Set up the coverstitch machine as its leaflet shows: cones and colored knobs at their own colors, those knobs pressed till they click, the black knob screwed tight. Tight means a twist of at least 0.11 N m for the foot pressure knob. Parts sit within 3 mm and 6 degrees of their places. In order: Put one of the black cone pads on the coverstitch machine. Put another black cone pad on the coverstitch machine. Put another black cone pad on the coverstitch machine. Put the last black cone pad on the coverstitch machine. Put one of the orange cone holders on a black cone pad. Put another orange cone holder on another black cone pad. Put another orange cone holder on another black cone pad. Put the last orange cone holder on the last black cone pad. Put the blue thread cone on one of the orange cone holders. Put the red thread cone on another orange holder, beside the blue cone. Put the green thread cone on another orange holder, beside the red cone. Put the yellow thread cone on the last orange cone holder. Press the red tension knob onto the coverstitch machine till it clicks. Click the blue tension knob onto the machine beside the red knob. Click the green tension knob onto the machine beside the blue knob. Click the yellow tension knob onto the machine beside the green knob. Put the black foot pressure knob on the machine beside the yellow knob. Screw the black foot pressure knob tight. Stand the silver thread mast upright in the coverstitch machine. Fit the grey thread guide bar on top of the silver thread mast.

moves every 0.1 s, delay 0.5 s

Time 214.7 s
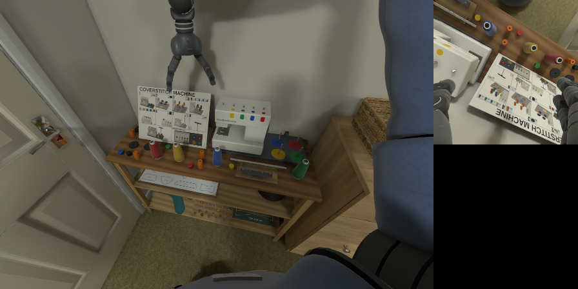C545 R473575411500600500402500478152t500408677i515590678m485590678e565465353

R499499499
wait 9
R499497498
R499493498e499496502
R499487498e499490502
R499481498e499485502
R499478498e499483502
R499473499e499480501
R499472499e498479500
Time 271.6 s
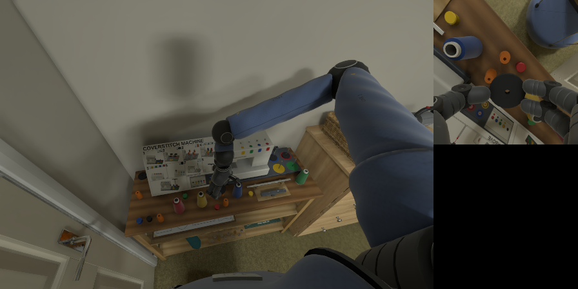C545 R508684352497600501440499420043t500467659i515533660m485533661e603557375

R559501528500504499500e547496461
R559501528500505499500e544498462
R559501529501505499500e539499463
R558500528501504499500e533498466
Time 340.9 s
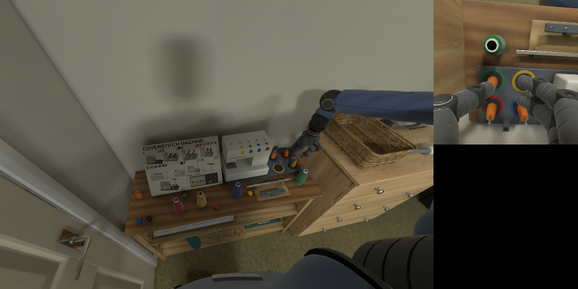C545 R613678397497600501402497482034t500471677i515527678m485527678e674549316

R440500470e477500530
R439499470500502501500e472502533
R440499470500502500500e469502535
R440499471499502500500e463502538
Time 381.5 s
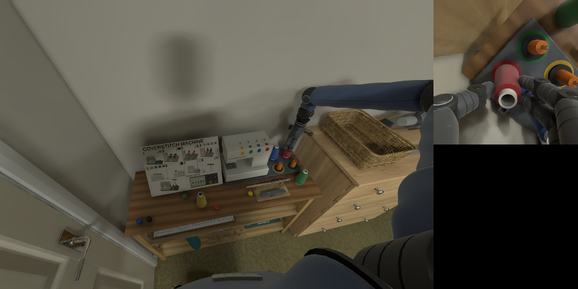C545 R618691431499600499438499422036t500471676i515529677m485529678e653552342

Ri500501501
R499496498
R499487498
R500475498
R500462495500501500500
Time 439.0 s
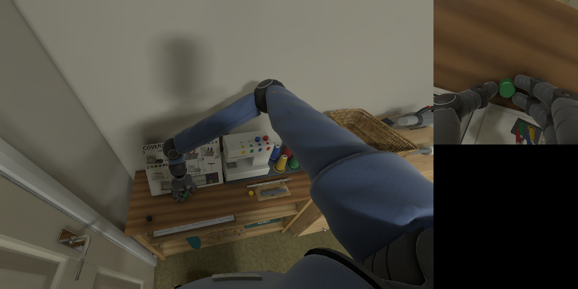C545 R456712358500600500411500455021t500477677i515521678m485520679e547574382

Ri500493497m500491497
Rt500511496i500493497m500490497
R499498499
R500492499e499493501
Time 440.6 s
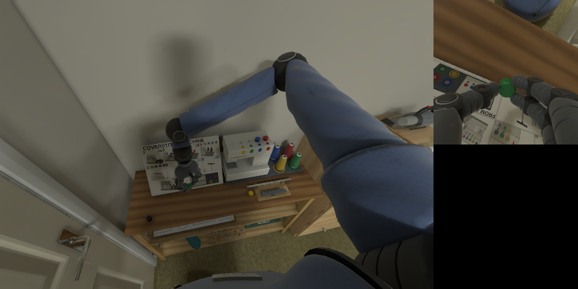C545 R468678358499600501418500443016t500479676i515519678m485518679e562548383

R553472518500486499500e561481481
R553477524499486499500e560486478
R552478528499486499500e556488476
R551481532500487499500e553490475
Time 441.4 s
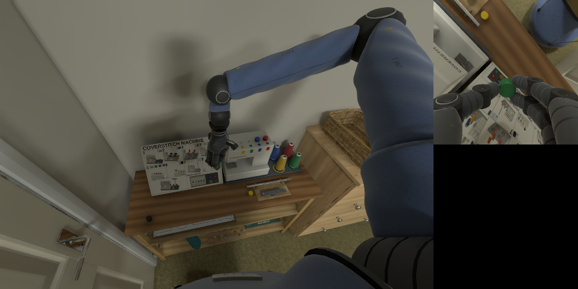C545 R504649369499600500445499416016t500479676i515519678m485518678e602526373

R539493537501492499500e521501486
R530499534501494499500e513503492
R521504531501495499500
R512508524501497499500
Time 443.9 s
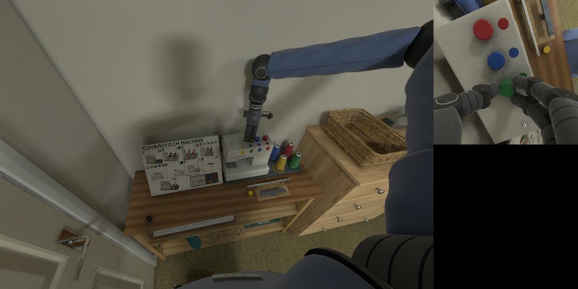C545 R543648407498600497476497403016t500479676i515519678m485518678e632526357

R500503499t500527487i500479491m500477490
R500502499t500522490i500483493m500481492
R499503498t500519492i500486494m500483493
R499505498
R499507498t500522491i500484494m500481493
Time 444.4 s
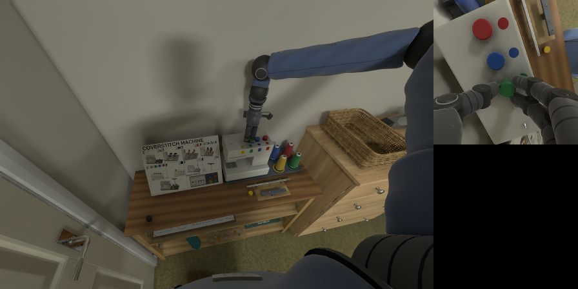C545 R543648407498600497476497403016t500480676i515518678m485518678e632526357

R499509499t500525489i500482493m500479492
R499509499t500527487i500479492m500477490
Re499501501
R499503498
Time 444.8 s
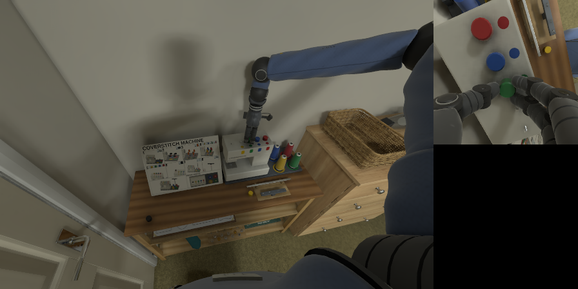C545 R543650407498600497476497403015t500480676i515518677m485518678e632527358

R499498498
R499496498
R499495498
hold
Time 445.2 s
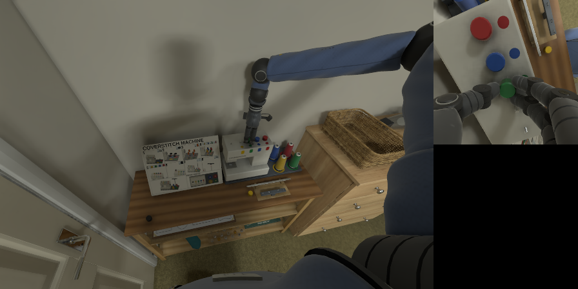C545 R543650408498600497476497403014t500481676i515518677m485517678e631528358

hold
R499498498
hold
hold
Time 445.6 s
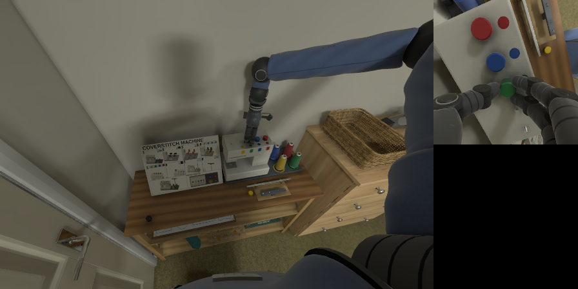C545 R544650407498600497476497403015t500481676i515518677m485518678e631526357

hold
Rt500517493i500487495m500486495
Rt500503499i500498499m500497499
Rt500499500i500501500m500501500
Rt500498500i500502500m500502500
Rt500497500i500503500m500503500
Rt500495500i500506500m500508500
Rt500492500i500508500m500510499
Rt500495500m500507499
Rm500503500
hold
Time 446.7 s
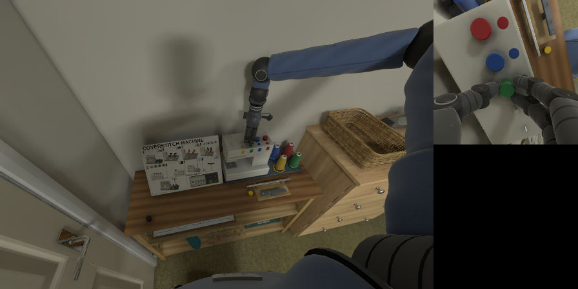C545 R544650407498600497476497403020t500477676i515520678m485520679e631526357

R499494498
R499483498
R500475493501501500500
R502477477501503499500
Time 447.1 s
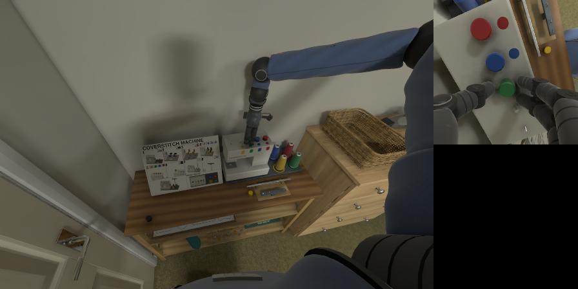C545 R544650407498600497476497403035t500470676i515527678m485528678e631526357

R505489460502505499500e519498485
R505503449503507499500e520503485
R505516444503510499500
R504529445503511498500
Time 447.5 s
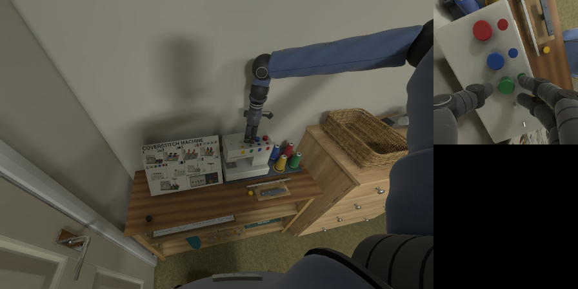C545 R544645407498600498476497403036t500470676i515529678m485529678e632525356

R503541451503512498500
R502550461503513498500e500526506
R502556469504513498500e492529511
R501560476504513497500e488534515
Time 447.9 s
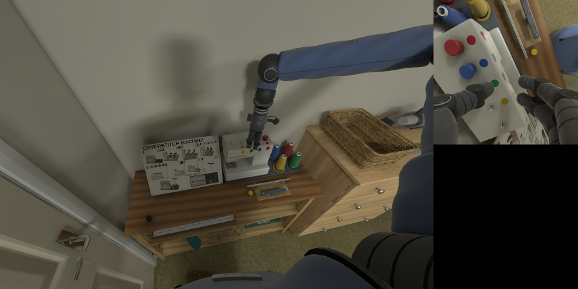C545 R546644387500600503465502406036t500470676i515529678m485529678e641524350

R501561482504512497500e485537516
R501558486503511498500e485538514
R501553488503509498500e486536511
R501545490503507498500
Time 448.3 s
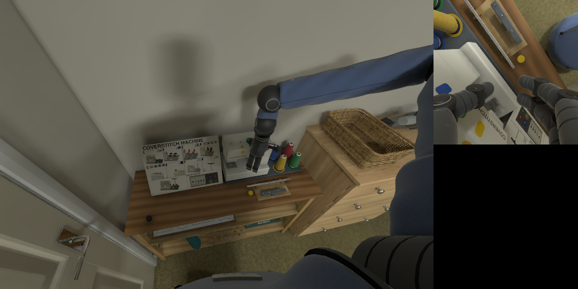C545 R547662371504600507451508413036t500470676i515529678m485529678e641532351

R501536492502505499500e499534501
R500527493501503500500e506533495
R501518495e506523494
R499507498e505510496
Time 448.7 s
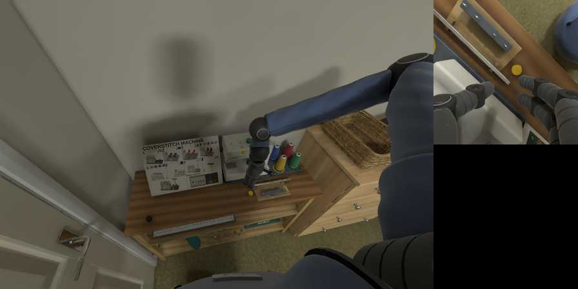C545 R548688364510599511437514424036t500470676i515529678m485529678e633547359

R499501499501500500500
hold
hold
R499501499496500504500
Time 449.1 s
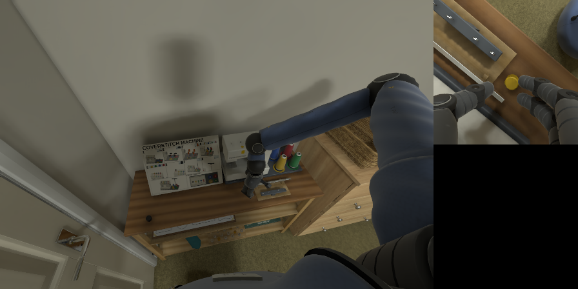C545 R549703362512599512432517429036t500470676i515529678m485529678e630561361

R498504500492500508500
R499508501491500509500
R499510501493500507500
R499511500496500504500
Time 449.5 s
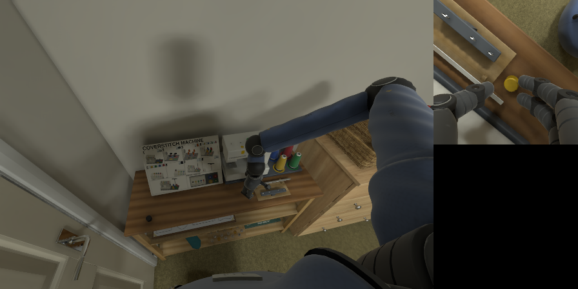C545 R549705362512598513432518429036t500470676i515529678m485529678e630563361

R499511499498500502500
R499507499
hold
hold
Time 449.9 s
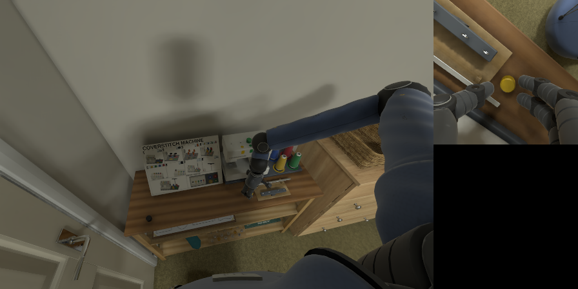C545 R548708362502600502431502428036t500470676i515529678m485529678e638565355

Rt500504500i500496500m500495500
hold
Rt500504500i500496500m500495500
Rt500504500i500496500m500495500
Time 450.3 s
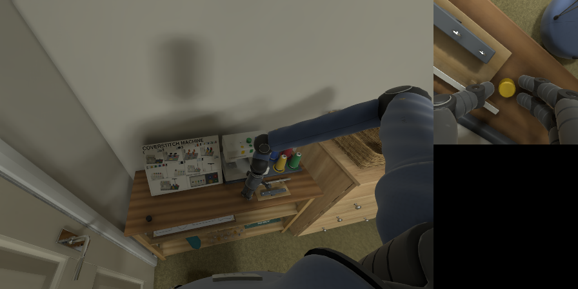C545 R548712362500600500431500428036t500470676i515529678m485529678e638567354

Rt500504500i500496500m500495500
Rt500504500i500496500m500495500
Rt500504500i500496500m500495500
Rt500499500i500496500m500500499
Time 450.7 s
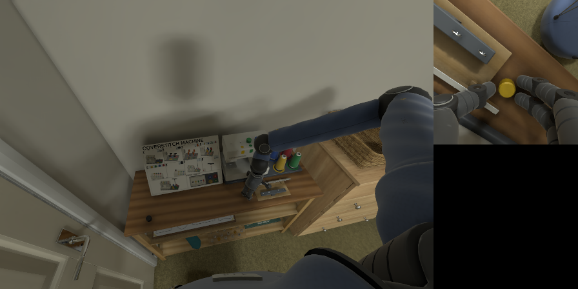C545 R548712362500600500431500428028t500474676i515525678m485524678e639567354

Ri500496500m500500499
Rt500501500i500501500m500498499
Rt500507498i500498499m500494499
Rt500512497i500495498m500491498
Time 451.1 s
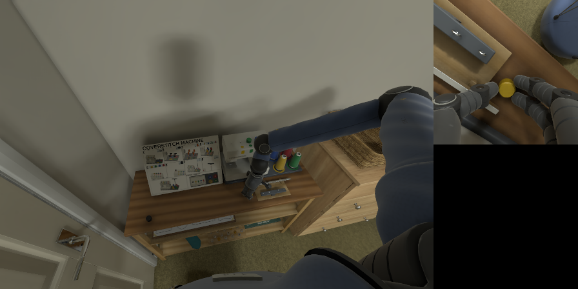C545 R548712362500600500431500428021t500477676i515521678m485520679e639567354

Rt500511496i500493497
Ri500493498m500491497
R499495499i500492498m500490497
R499488499
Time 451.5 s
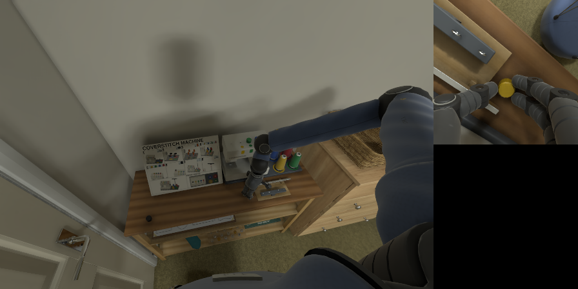C545 R548712362500600500431500428020t500477677i515519678m485520678e639567354

R499478499t500510496
R499468500t500511496e507481497
R499458503500498500500t500512496i500492497m500490496e507475496
R498449507500496499500t500513495i500491497m500488496e508470497
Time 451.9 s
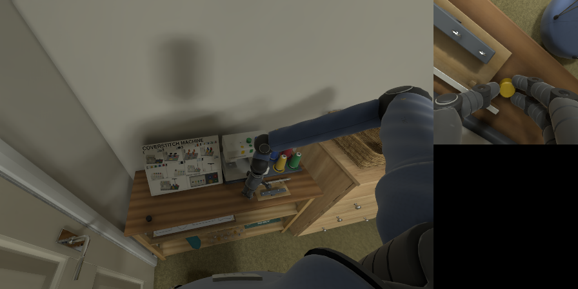C545 R548711362500600500431500428017t500479676i515518678m485519678e639567354

R496442510500495499500t500514495
R496440512499494499500
R495438514499493499500e506468495
R494439516499492499500e502466497
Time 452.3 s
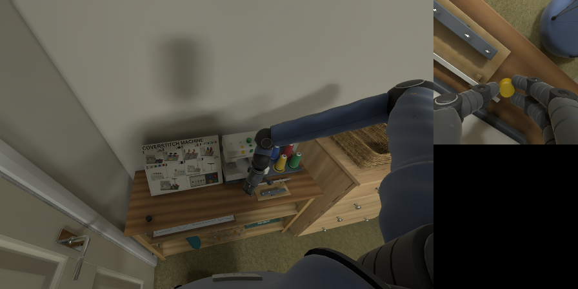C545 R548701362500600500431500427017t500479676i515518678m485519678e641562353

R490440520500492499500e497467500
R486443524500491499500e490471504
R484446528499491499500e487471506
R484448531499492499500e484472507
